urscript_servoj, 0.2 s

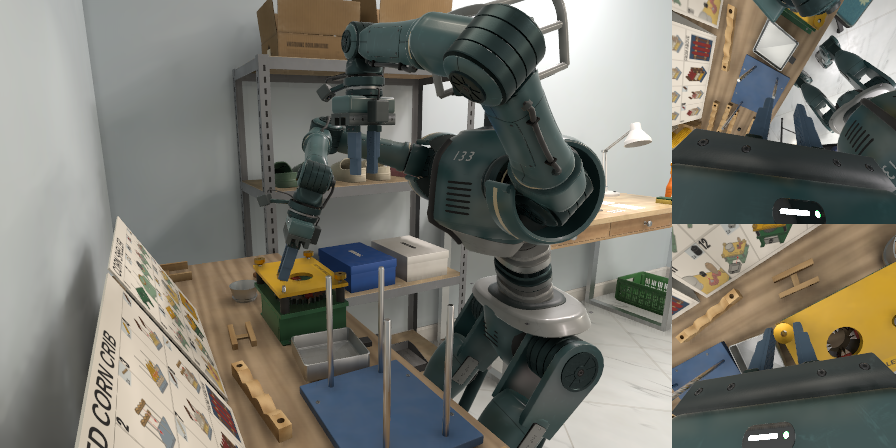R joints 108 17 -108 103 -96 72 87, 475 -18 160, 34 0 -94, -1 -100 0, 26. L joints 132 33 -91 108 -50 100 18, 330 100 384, 1 0 -100, -86 -50 -1, 30. Torso joints 372. Base. Camera 508 849 455, -16 -96 -22, -99 17 -2
servoj([1.8784, 0.2956, -1.8895, 1.7920, -1.6836, 1.2602, 1.5249]) # right
rq_move(194) # right
servoj([2.3001, 0.5827, -1.5809, 1.8788, -0.8708, 1.7456, 0.3135]) # left
rq_move(186) # left
set_torso([0.372])
set_base([0.000, 0.000, 0.0000])

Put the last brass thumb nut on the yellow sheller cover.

servoj([1.8703, 0.2945, -1.8931, 1.7848, -1.6822, 1.2588, 1.5179]) # right
rq_move(255) # right
set_base([0.000, 0.000, 0.0003])
